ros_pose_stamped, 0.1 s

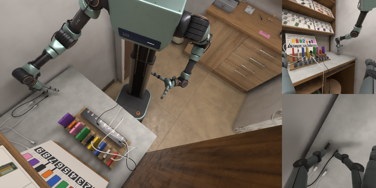R 449 -578 919, -7 -15 -99, -25 96 -13, 61, tips 0 -16 145, 12 104 128, -12 21 147. L 165 169 1047, 56 -80 20, -81 -58 -5, 126, tips 0 96 132, 12 -103 128, -12 -103 128. Base. Camera 666 128 1848, -44 -3 -90, -32 94 12
right_pose: {position: {x: 0.4488, y: -0.5784, z: 0.9195}, orientation: {x: 0.125, y: -0.989, z: 0.072, w: 0.045}}
right_gripper: {position: 0.0611}
right_thumb: {thumb_x: 0.0000, thumb_y: -0.0158, thumb_z: 0.1454}
right_index: {index_x: 0.0115, index_y: 0.1036, index_z: 0.1282}
right_middle: {middle_x: -0.0115, middle_y: 0.0212, middle_z: 0.1465}
left_pose: {position: {x: 0.1654, y: 0.1692, z: 1.0472}, orientation: {x: 0.554, y: -0.306, z: 0.695, w: 0.342}}
left_gripper: {position: 0.1261}
left_thumb: {thumb_x: 0.0000, thumb_y: 0.0961, thumb_z: 0.1324}
left_index: {index_x: 0.0115, index_y: -0.1033, index_z: 0.1280}
left_middle: {middle_x: -0.0115, middle_y: -0.1033, middle_z: 0.1280}
base: {forward: 0.0000, left: 0.0000, turn_left: 0.000}

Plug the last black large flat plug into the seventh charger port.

right_pose: {position: {x: 0.4492, y: -0.5795, z: 0.9161}, orientation: {x: 0.133, y: -0.987, z: 0.073, w: 0.045}}
right_gripper: {position: 0.0613}
right_thumb: {thumb_x: 0.0000, thumb_y: -0.0152, thumb_z: 0.1461}
right_index: {index_x: 0.0115, index_y: 0.1036, index_z: 0.1283}
right_middle: {middle_x: -0.0115, middle_y: 0.0219, middle_z: 0.1469}
left_pose: {position: {x: 0.1654, y: 0.1694, z: 1.0472}, orientation: {x: 0.554, y: -0.306, z: 0.695, w: 0.342}}
left_thumb: {thumb_x: 0.0000, thumb_y: 0.0960, thumb_z: 0.1325}
left_index: {index_x: 0.0115, index_y: -0.1034, index_z: 0.1279}
left_middle: {middle_x: -0.0115, middle_y: -0.1034, middle_z: 0.1279}
base: {forward: 0.0001, left: 0.0000, turn_left: 0.000}
